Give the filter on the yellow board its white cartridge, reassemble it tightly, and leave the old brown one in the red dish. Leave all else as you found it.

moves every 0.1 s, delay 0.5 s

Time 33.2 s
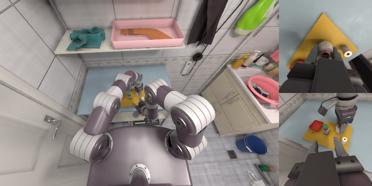C560 R496690337455553572585500553054e520590299 L499716375500600500553500415048e481613326

L500500499500500500516
hold
hold
hold
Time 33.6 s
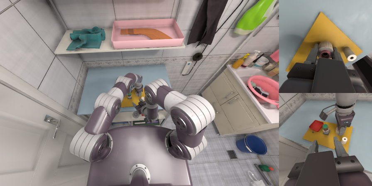C560 R496690338455553572585500553054e520590299 L499719375500600500552500415048e481616326

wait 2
L499497499
L499486499
L499474499
L497466498
L493464496500500500497
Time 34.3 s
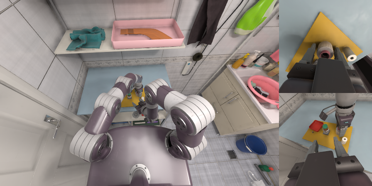C560 R496690338455553572585500553054e520590299 L499719375500600500552500415064e481616326

L484470492
L475480488499500500490
L466490486
L462497485500500500493
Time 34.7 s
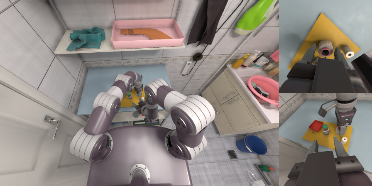C560 R496690337455553572585500553054e520590299 L499712375500600500553500415064e480606326

L468502486
L478506489
L488511494499500501500
L496514498
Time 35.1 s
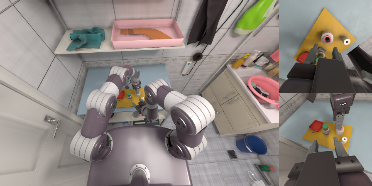C560 R496690338455553572585500553054e520590299 L491701372501600500552500415051e474593325

L499509499
hold
hold
hold
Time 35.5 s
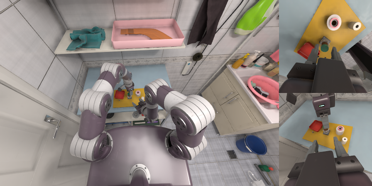C560 R496690338455553572585500553054e520590299 L479703367501600500552500415044e469591325

L501499499500500500460
L501499500500500500460
L500499500500500500467
hold
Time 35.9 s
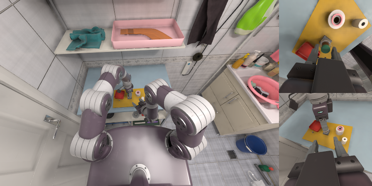C560 R496690337455553572585500553054e520590299 L478706367500600500553500415044e469593325

L500495499
L501486499
L507483501
L517486505
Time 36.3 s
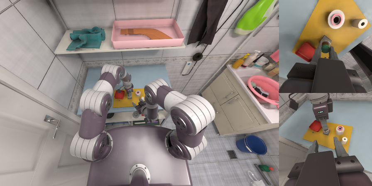C560 R496690338455553572585500553054e520590299 L478706367500600500553499415028e469593326

L527491510
L536496513
L536501512
L530504510
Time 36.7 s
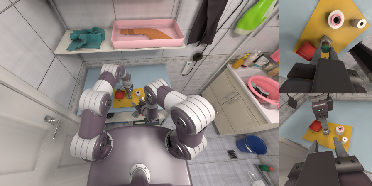C560 R496690338455553572585500553054e520590299 L478702367500600500553500415028e469590325

L520508507
L510512503
L503510500
L500504499
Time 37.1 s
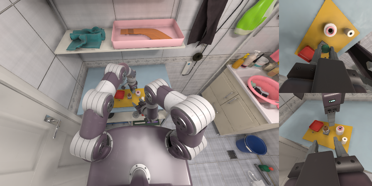C560 R496690338455553572585500553054e520590299 L489699371500600499553499415028e475593325

hold
hold
L500499499
L500502499
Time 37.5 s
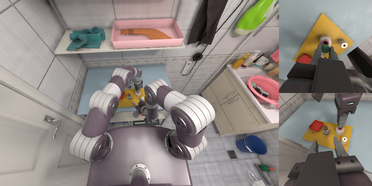C560 R496690337455553572585500553054e519590299 L498703375500600499553499415028e480600325

L500508500
L500511500
L500510499
L500507498
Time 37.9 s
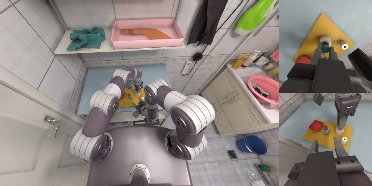C560 R496690338455553572585500553054e520590299 L498704375500600500553499415028e480601326

hold
hold
L499500499501500500516
hold
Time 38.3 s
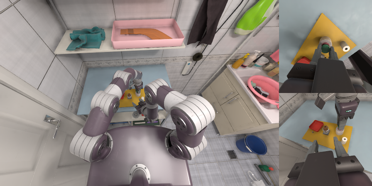C560 R496690338455553572585500553054e520590299 L499708375500600499553499415028e480605326

L500499499
hold
L500497499
L498490498
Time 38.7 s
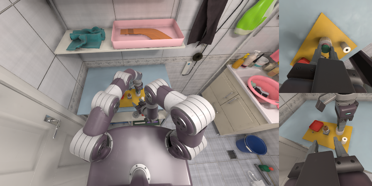C560 R496690338455553572585500553054e520590299 L499710375500600500553500415031e480606326

R499501500 L494482497
R494507508 L483483493
R488515518 L471488488499500500497e485476501
R484522527 L464493486e481477502
R481527533 L463498485
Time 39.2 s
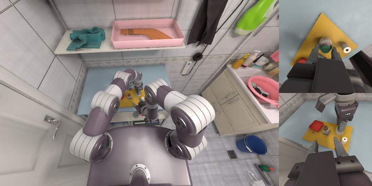C560 R496690337455553572585500553054e520590299 L498709375500600500552500415044e480604326

R479528535 L471504488
R479527534 L481509492
R480525532 L490514495
R482522529 L497515497
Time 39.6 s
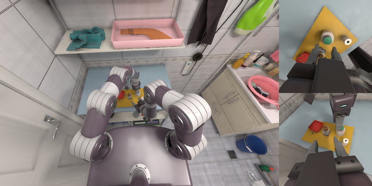C560 R493695344455553572585500553054e518597302 L489703372501600500552500415041e474594326

R486517522 L500510499
R490511514
R495505506
hold
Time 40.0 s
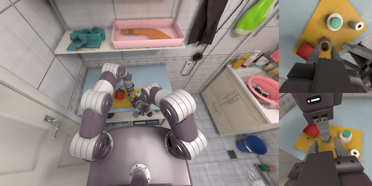C560 R484708359455553572585500553054e516610308 L479706367501600500552499415041e469593326

hold
hold
R500499500500500500460 L500499499500499500460
R500499500500500500460
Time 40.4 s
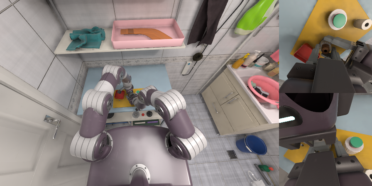C560 R479715368455553572585500553054e514617309 L478710367500600500552499415041e469596327

R501499499500500500460
R502499499500501500490
R502500499500501500490
R502502499500500500490 L501497499
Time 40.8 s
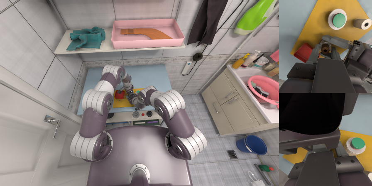C560 R478715368455553572585500553054e514617310 L478709367500600500553499415041e469596327

R502505499 L501495499
L501491499
L501486499
L501481500
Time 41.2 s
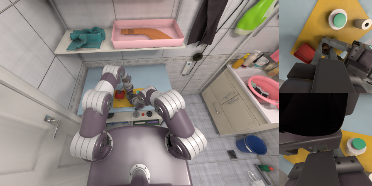C560 R478715368455553572585500553039e514617309 L478709367501600500553499415025e469596327

L501479500
L500482499
R502504500 L500485500
R502502500499501500500 L500488501
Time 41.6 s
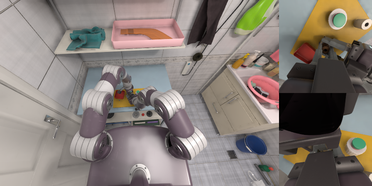C560 R478715368455552572585500553039e514618310 L478709367500600500553500415025e469594327

R502500500 L500491500
R502499500
hold
hold
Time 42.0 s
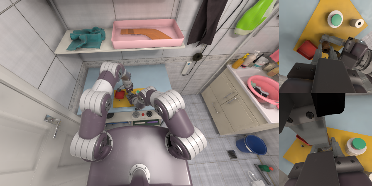C560 R478715369455552572585500553039e514618311 L478701368500600500553500415025e469588326

hold
L501499499
L502499499
hold
